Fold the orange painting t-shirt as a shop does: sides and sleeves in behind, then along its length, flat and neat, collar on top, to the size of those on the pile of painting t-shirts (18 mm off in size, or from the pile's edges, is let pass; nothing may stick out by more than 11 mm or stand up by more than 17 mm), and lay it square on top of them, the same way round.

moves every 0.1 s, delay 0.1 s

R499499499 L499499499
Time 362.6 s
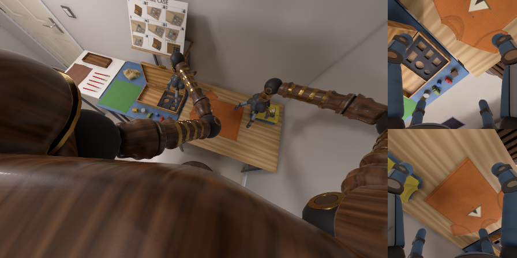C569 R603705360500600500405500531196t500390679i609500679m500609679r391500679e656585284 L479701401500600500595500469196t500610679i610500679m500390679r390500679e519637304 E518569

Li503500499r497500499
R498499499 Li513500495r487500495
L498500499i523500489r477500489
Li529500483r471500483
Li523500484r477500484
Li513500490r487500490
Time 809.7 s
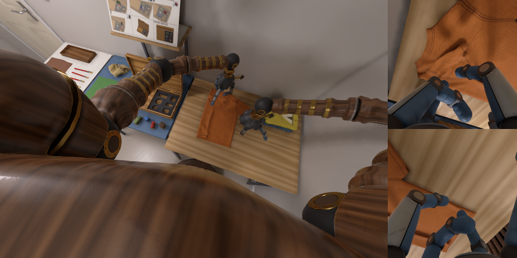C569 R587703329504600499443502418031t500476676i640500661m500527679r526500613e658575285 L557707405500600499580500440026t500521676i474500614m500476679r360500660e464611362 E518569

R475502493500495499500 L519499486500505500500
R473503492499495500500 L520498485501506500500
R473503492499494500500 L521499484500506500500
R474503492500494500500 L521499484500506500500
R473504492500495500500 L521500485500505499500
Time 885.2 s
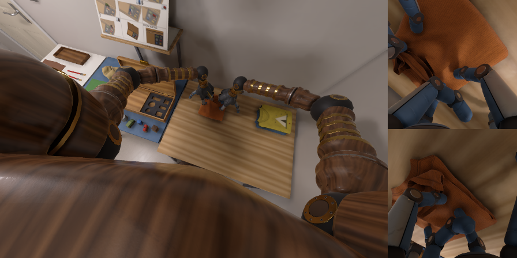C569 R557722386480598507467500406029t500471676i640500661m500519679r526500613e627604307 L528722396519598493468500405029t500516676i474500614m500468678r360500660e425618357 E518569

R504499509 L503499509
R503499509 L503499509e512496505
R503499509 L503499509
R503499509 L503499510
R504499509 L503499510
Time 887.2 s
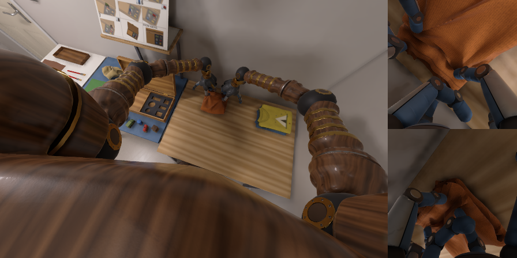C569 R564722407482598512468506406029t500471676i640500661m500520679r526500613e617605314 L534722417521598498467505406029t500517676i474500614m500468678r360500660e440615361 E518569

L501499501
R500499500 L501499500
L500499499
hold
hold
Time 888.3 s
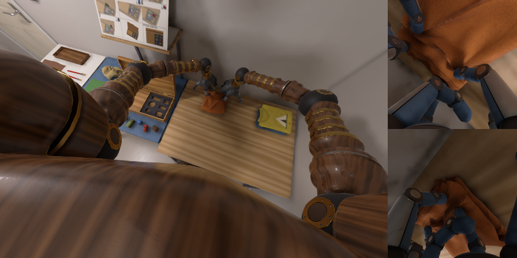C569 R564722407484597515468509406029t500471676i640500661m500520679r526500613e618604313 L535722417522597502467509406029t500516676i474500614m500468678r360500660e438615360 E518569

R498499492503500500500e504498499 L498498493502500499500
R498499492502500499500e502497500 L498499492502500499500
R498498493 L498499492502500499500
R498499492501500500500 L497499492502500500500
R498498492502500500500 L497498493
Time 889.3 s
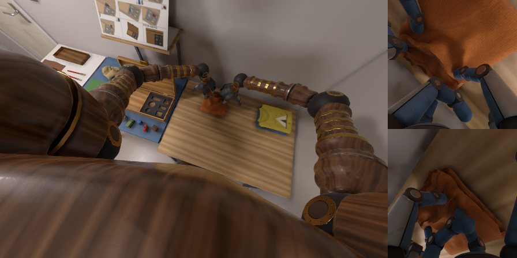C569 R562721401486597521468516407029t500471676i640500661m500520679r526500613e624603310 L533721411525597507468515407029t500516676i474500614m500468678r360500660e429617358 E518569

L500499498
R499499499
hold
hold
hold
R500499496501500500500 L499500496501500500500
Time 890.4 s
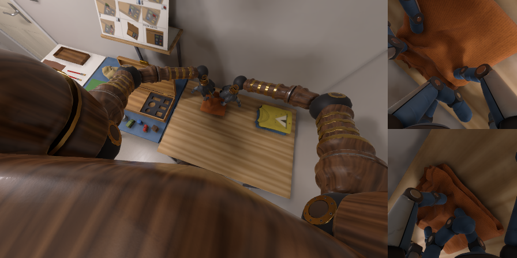C569 R561722398486596523468517407029t500471676i640500661m500520679r526500613e626603309 L532722408525596509468517407029t500516676i474500614m500468678r360500660e426618357 E518569

R498499490 L497499490
R497499490 L497499490
R497499490 L497499490
R498498490e500498502 L497497490
R498495491498500500500 L497495491498500501500
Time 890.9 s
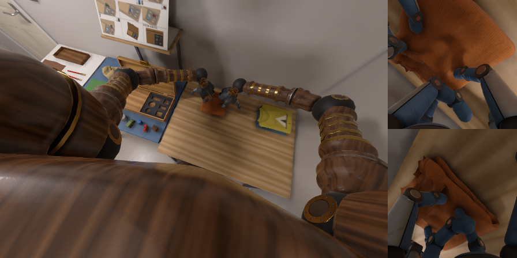C569 R559722393486596523468517407029t500471676i640500661m500520679r526500613e628603307 L530722403525596509468517407029t500516676i474500614m500468678r360500660e423619355 E518569

R498493491497500500500 L497493492497500502500
R498492491496500500500 L497493492497500502500
R499491492496500500500 L497492492497500502500
R499491493497500500500 L496491493498500503500e503492506
R499492492497500500500 L497491494498500503500
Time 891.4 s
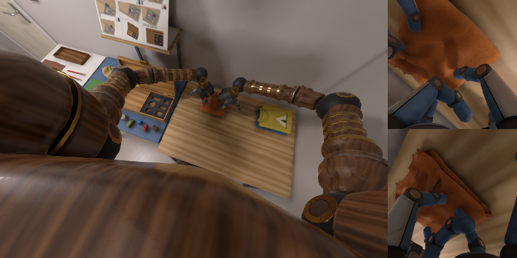C569 R558719389486597518468512406029t500471676i640500661m500520679r526500613e630600307 L528719399522597505468512406029t500516676i474500614m500468678r360500660e421617356 E518569

R499492492497500499500 L497492494498500503500
R500492493497500499500 L498492494498500502500
R500493494497500500500 L498492494498500502500
R500493494497500500500 L498492495498500503500
R500492494497500499500 L498493495499500503500
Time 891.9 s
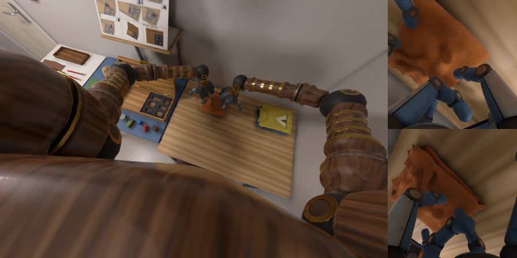C569 R558715385487598513468508406029t500471676i640500661m500520679r526500613e631597308 L527715396518598502467508406029t500516676i474500614m500468678r360500660e421614358 E518569

R500492495 L498493496499500503500
R500494496498500499500 L498493496
R500495496 L499494497499500502500
R500496497499500500500 L499496498
hold
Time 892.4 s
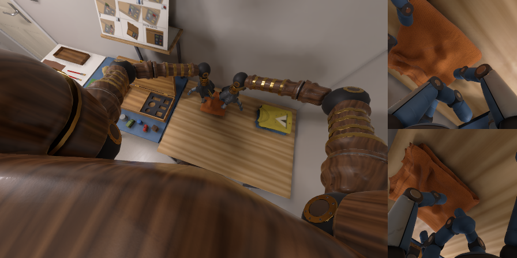C569 R558711383488599509468504405029t500471676i640500661m500520679r526500613e631595309 L525711394513599500467504406029t500516676i474500614m500468678r360500660e422612360 E518569

hold
hold
R500502500 L499502498
R501504501499500500500 L499505497
R501506501 L499508497500500501500
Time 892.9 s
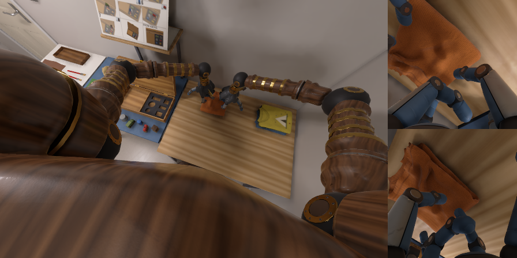C569 R558712383488599508468504405029t500471676i640500661m500520679r526500613e631595309 L525712394513599499467504406029t500516676i474500614m500468678r360500660e422612360 E518569

R501507502499500500500 L499509496
R501508502498500499500 L499510495499500501500e507503500
R501508502 L498511496e507502500
R501509503499500500500 L498511496500500501500
R501510503498500500500 L499512495500500501500
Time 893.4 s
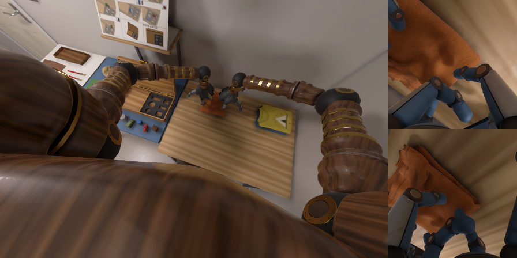C569 R559717384489599505468501405029t500471676i640500661m500520679r526500613e627598310 L524718392511599498467502406029t500516676i474500614m500468678r360500660e424614359 E518569

R501510503 L499512495500500501500
R501509503499500500500 L499511496500500501500
R502508502499501499500 L499510496500500501500
R501507501499500499500 L499509496
R501506501499500500500e490504506 L498507496499500501500
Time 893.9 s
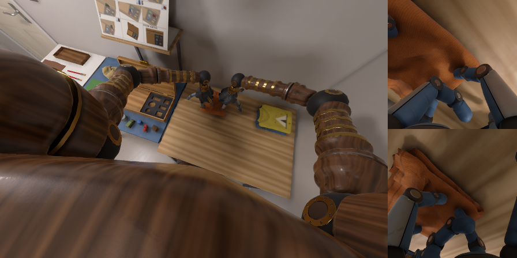C569 R560722386489599501467498406029t500471676i640500661m500520679r526500613e623602311 L524725390509600498467501406029t500516676i474500614m500468678r360500660e426617357 E518569

R500505501 L499505497
R501502501500500500500 L500503498
hold
Lm500500501
hold
hold
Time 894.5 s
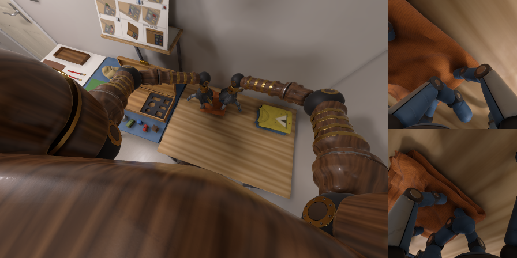C569 R560724387489599500467497406029t500471676i640500661m500520679r526500613e621602313 L523726390508600497467500406028t500516676i474500614m500468679r360500660e426618357 E518569

L499501498
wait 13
R499499497
R499499496
R499500495
R498500494
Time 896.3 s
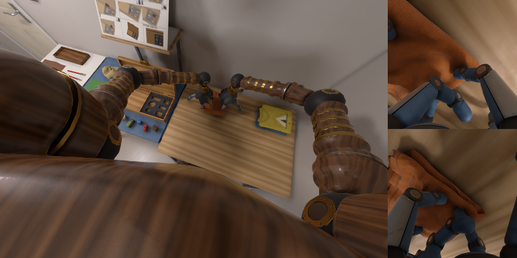C569 R560724386489599500467497406029t500471676i640500661m500520679r526500613e621602313 L523726390509600497467500406028t500516676i474500614m500468679r360500660e426618357 E518569

R498499493
R498499493
R498499493
R498499493
R499499494
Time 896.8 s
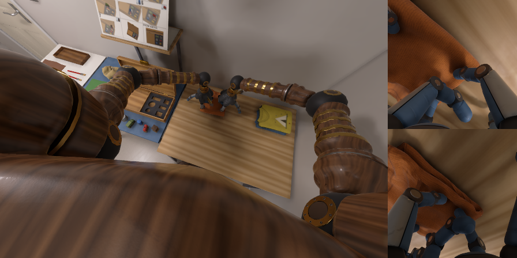C569 R559724383489599501467497406029t500471676i640500661m500520679r526500613e623603311 L523726390509600497467500406028t500516676i474500614m500468679r360500660e426618357 E518569

R499499495
hold
hold
R500500499
hold
hold
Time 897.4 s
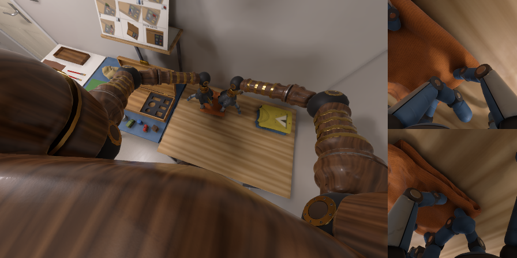C569 R558724382489599500467497406029t500471676i640500661m500520679r526500613e624603311 L523726390509600497467500406028t500516676i474500614m500468679r360500660e426618357 E518569

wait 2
R500500499
R500502499
R500503499
R500502499
hold
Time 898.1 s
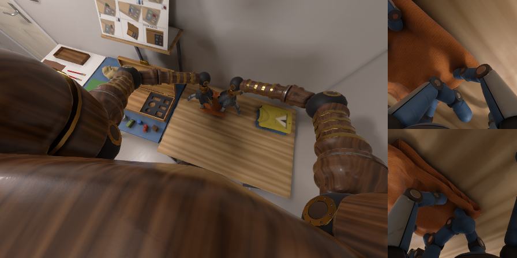C569 R558725382489599500467497406029t500471676i640500661m500520679r526500613e623603311 L523726390509600497467500406028t500516676i474500614m500468679r360500660e426618357 E518569

R500500498
R499500497
R499500496
R499499495
R499499494
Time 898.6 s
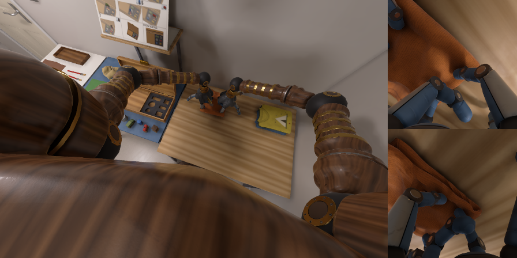C569 R558726381489599501467497406029t500471676i640500661m500519679r526500613e623604311 L523726390509600497467500406028t500516676i474500614m500468679r360500660e426618357 E518569

R498500494
R498500494
R499499495
R499499495
hold
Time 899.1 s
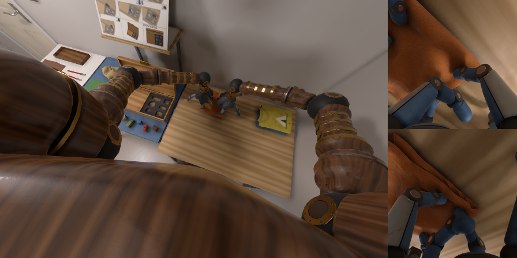C569 R557726379489599501467497406029t500471676i640500661m500519679r526500613e625604310 L523726390509600497467500406028t500516676i474500614m500468679r360500660e426618357 E518569

hold
hold
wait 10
R500501498e496499504 L499501497
R499502497e496500503 L499502495
R499501496 L498502494
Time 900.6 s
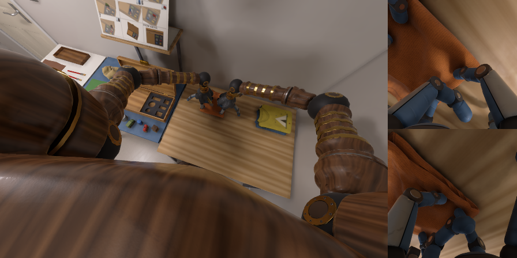C569 R557726378489599500467497406029t500471676i640500661m500519679r526500613e625603310 L523726390509600497467500406028t500516676i474500614m500468679r360500660e426618357 E518569

R499501494 L498501493
R499501494 L498501492
R498500494 L498502492
R497500493 L497502492
R498500493 L497501491
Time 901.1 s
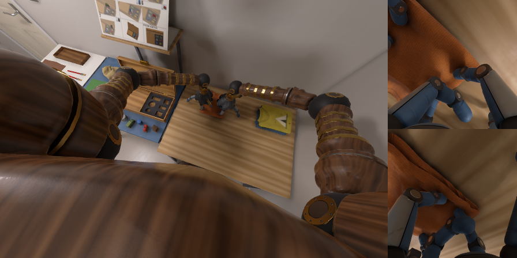C569 R556726376489599501467497406028t500471676i640500661m500518678r526500613e625603309 L522727387509600497467500406028t500516676i474500614m501468679r360500660e424619356 E518569

R498500493 L497501490
R498500492 L497501490
R498500491 L497501490
R498500491 L497502489
R497500491 L497502489
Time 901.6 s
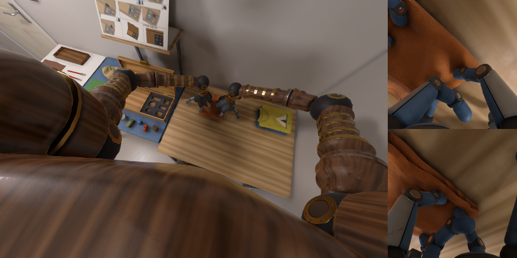C569 R555726372489599501467497406028t500471676i640500661m500518678r526500613e627603308 L521726383509600497467500406028t500516676i474500614m501468679r360500660e422620355 E518569

R497500491 L497501490
R497500491 L497501490e500500500
R497500491 L497501490
R497500491 L498501490
R498500491 L498502490
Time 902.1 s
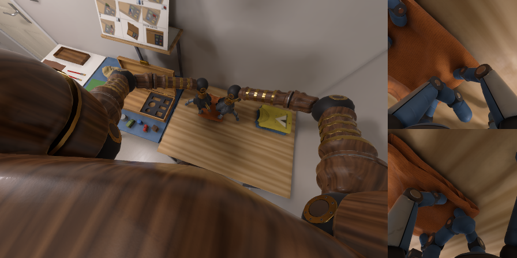C569 R554726368489599501467497406028t500471676i640500661m500518678r526500613e628604307 L520727379509600498467500406028t500516676i474500614m501468679r360500660e419620354 E518569

R498500491 L497502491
R498500491 L497501491
R498500492e499499502 L498501492
R497500492 L498502493
R497500493 L498501493
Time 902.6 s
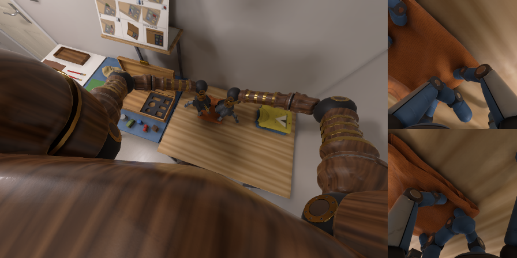C569 R553726364489599501467497406028t500471676i640500661m500518678r526500613e630603306 L518726375509600498467500406028t500516676i474500614m501468679r360500660e417621353 E518569

R498500494 L499501494
R499500496 L499502496
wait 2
L500501498
hold
R500497499 L500499498
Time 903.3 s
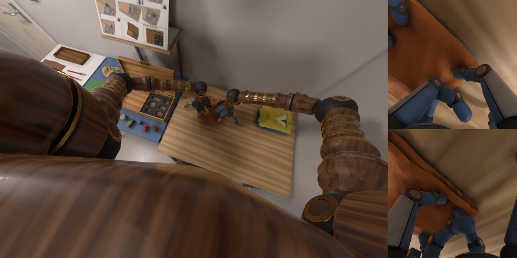C569 R552726362489599501467497406028t500471676i640500661m499518678r526500613e630603306 L518726373509600497467500406028t500516676i474500614m500468679r360500660e416621352 E518569

R500492498502500499500 L500494499500499501500
R500488498504500499500 L500489500e502493505
R500487499502500499500 L500486500
R501487501 L501486500
R501487501 L501487501
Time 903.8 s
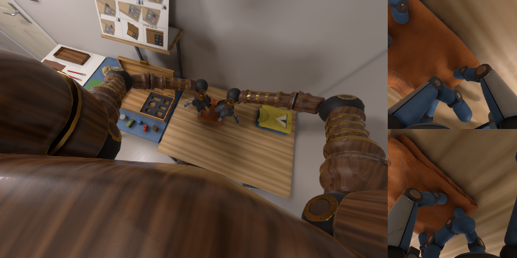C569 R552722362490599504467500405029t500471676i640500661m500519679r526500613e632601306 L518722373508600497468500405029t500516676i474500614m500468679r360500660e416619354 E518569

R501489501 L501489502
hold
hold
R500499500 L500499500
R502496504 L501495504
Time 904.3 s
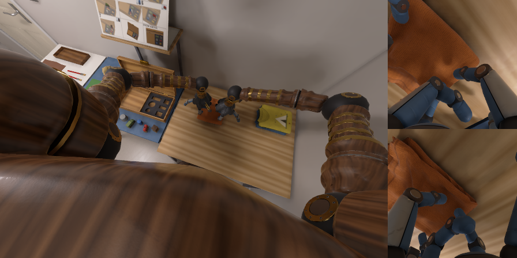C569 R552718362490599503467500405029t500471676i640500661m500519679r526500613e633598306 L518719374508600497468500405029t500516676i474500614m500468679r360500660e415617354 E518569

R504493508 L503492509
R505492511 L505491512
R505491513 L505491513
R505491514 L505491514
R505491515 L505491515
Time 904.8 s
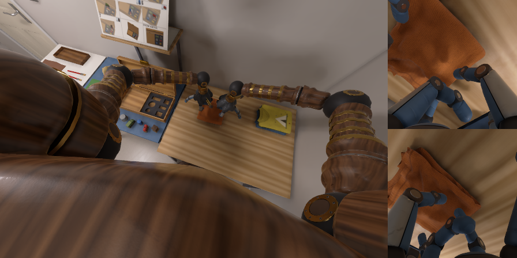C569 R554715368490599503467500405029t500471676i640500661m500519679r526500613e633597307 L520715380508600497468500405029t500516676i474500614m500468679r360500660e417615356 E518569

R505492516 L505492516e510493507
R506494517 L506494517e511493507
R506496518 L506496518e513495506
R507498518 L507498518e514497505
R507499518 L506499518e514498505
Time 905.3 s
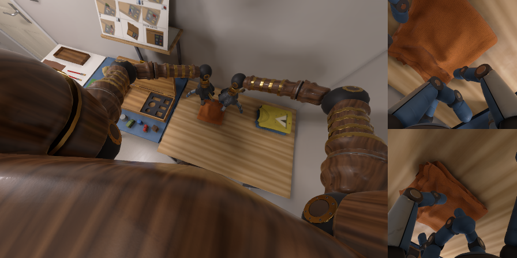C569 R557712378490599503467500405029t500471676i640500661m500519679r526500613e630595309 L523712390508600497468500405029t500516676i474500614m500468679r360500660e422612359 E518569

R506500518 L506499518e514499504
R506501518 L506500518e515499504
R506501516 L506501517e515499503
R505502515 L506502516e515500502
R504503514 L505503514e515500502
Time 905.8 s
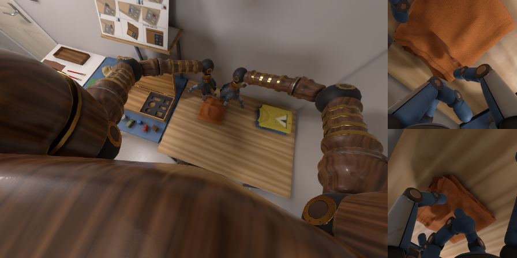C569 R561712388490599503468500405029t500471676i640500661m500519679r526500613e626595312 L527712400508600497468500405029t500516676i474500614m500468679r360500660e429611361 E518569

R504503512 L504503512e514500502
R504502511 L503503511e513500502
R502501506 L502501506
hold
hold
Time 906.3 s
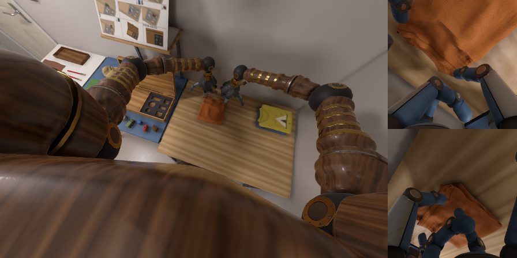C569 R562714394490599503467500405029t500471676i640500661m500519679r526500613e622597314 L529714406508600497468500405029t500516676i474500614m500468679r360500660e434611362 E518569

hold
Lt500510501m500502500
hold
Lt500509501
Lt500502499
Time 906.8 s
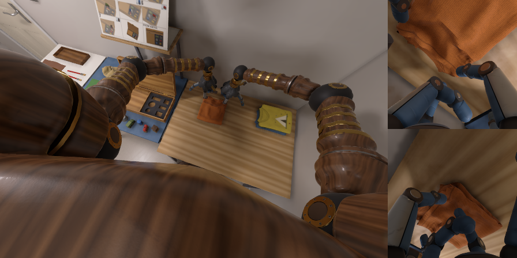C569 R562714394490599503467500405029t500471676i640500661m500519679r526500613e622597314 L529714406508600497468500405036t500525677i474500614m500469679r360500660e434611363 E518569

Lt500500499
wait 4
Rt500503500m500505500
hold
Rm500505500
Rm500505500
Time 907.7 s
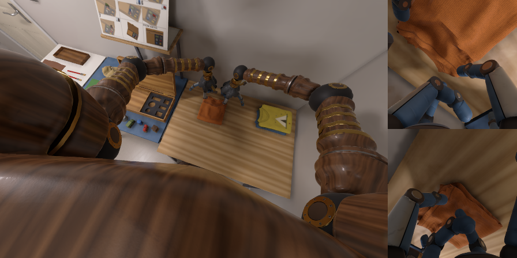C569 R562714394490599503467500405030t500473676i640500661m500523679r526500613e622597314 L529714406508600497468500405036t500526676i474500614m500470679r360500660e434611363 E518569

Rm500506500
hold
hold
hold
hold
R501502499 L500502499
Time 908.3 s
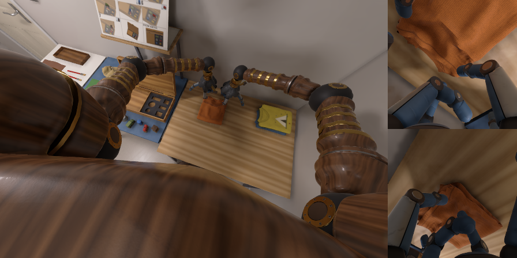C569 R562714394490599503467500405036t500474676i640500661m500529679r526500613e622597314 L529714406508600497468500405036t500526676i474500614m500470679r360500660e434611363 E518569

R501505500 L500505499
R500507500 L500507498
R500508500 L500508498
R501509500 L500509498499500500500
R501509500499500500500 L500510497
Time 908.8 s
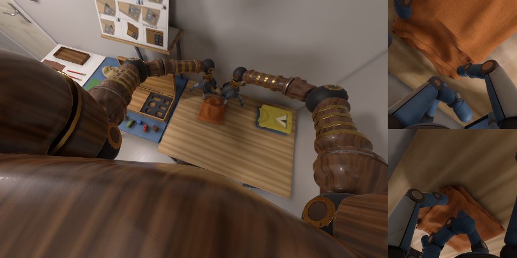C569 R563718395490599503467500405036t500474676i640500661m500529679r526500613e621599314 L529718406508600497468500405036t500526676i474500614m500470679r360500660e435612362 E518569

R501510500 L500510498
R500510500e490507503 L500510498
R500509500e491506502 L500509498
R501508500500500500500e491507502 L500508498
R501507500e491507502 L500506498
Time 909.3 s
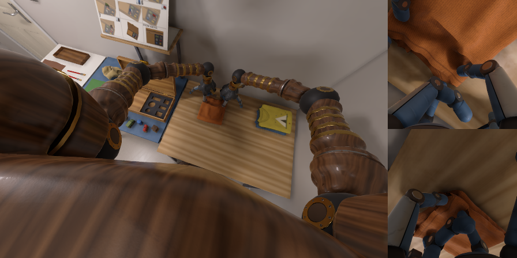C569 R563724395490599502467499405036t500474676i640500661m500529679r526500613e617603315 L529724405508600496468499405036t500526676i474500614m500470679r360500660e437615360 E518569

R500505499e493506501 L500505498499500500500
R500502499e494504501 L500503499
hold
hold
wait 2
R500501499 L500500499
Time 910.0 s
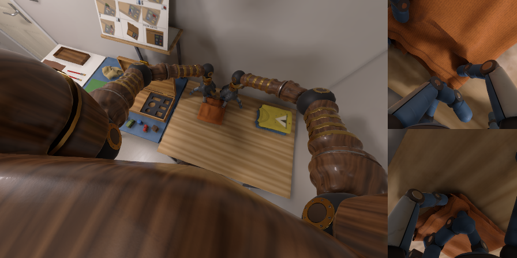C569 R563726396490599502467498405036t500474676i640500661m500529679r526500613e616604315 L529726405508600495468498405036t500526676i474500614m500470679r360500660e439617360 E518569

R499502499 L500501499
R499503499 L500502499
R500503499 L500503499
L500503498
R500502499m500501501 L500503499t500501501
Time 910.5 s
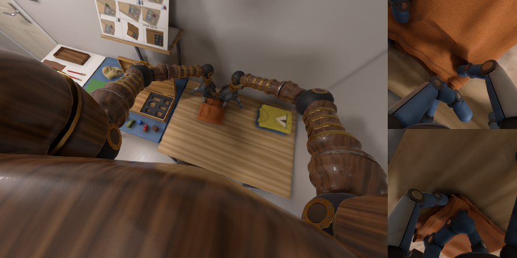C569 R563727396490599502467498405036t500474676i640500661m500529678r526500613e615605315 L529727405508600495468498405036t500526676i474500614m500470679r360500660e439617360 E518569

hold
R500503499 L501502499t500501501
hold
hold
hold
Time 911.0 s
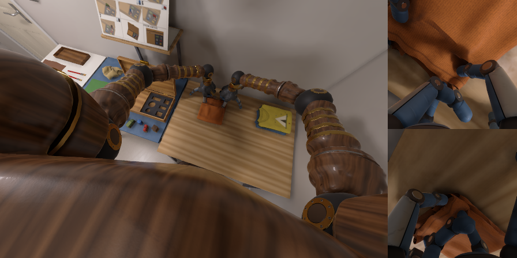C569 R563727396490599501467498405035t500474676i640500661m500529678r526500613e615605316 L529728406508600495468497405036t500525676i474500614m500470679r360500660e440618360 E518569

hold
L500503499
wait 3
R500503500500500501500
R500503500498500501500
R500503499498500501500
R500503499498500501500
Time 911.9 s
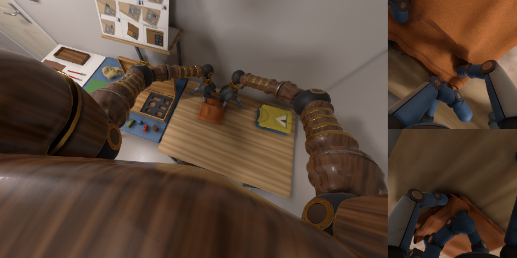C569 R563727396489599499468495406035t500474676i640500661m500528678r526500613e614606316 L529728406508600495468497405036t500525676i474500614m500470679r360500660e440618360 E518569

hold
hold
hold
R500503499
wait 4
R500503499
hold
hold
Lt500495503m500505500
hold
Lt500495503m500505500
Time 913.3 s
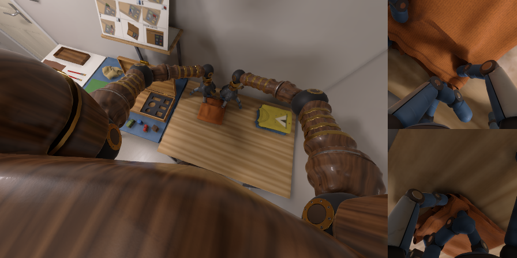C569 R563728396488599497468493406035t500474676i640500661m500528678r526500613e612607316 L529728406508600495468497405033t500524676i474500614m500471679r360500660e440618360 E518569

Lt500495502m500505500
L500504499t500493500m500505500
Lt500491499m500505500
Lt500489497m500505500
Lt500490496m500505500
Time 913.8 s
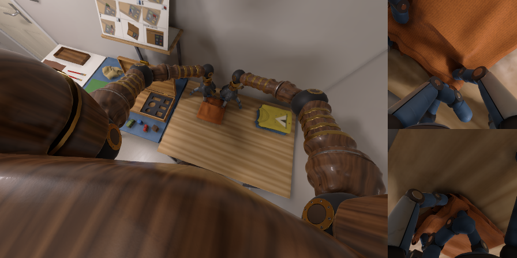C569 R563728396488599497468493406035t500474676i640500661m500528677r526500613e612607317 L529727406508600495468497405014t500511677i474500614m500478680r360500660e440618360 E518569

Lm499506500
Lm499507499
Lm499508497
Lm499509496
Lm499510496
Rt500505503m500495500
